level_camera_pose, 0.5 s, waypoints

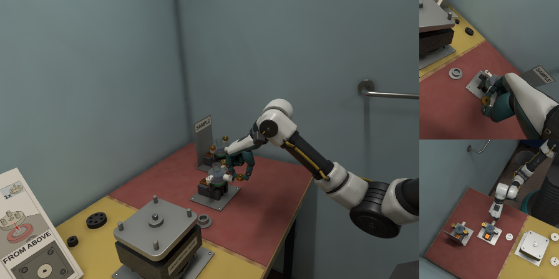R 62 411 660, 1 100 0, -89 1 45, 11, tips 15 27 124, 16 63 125, 7 44 65, -10 42 57, -22 41 52. Base. Camera 526, -3 40 92, 100 7 0
R515603415501600500411501545011t500500500i500500500m500500500r500500500l500500500 B500500500

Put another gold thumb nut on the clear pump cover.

R497593418500600500400500509000t501515496i502486496m500501498r500501499l500501499
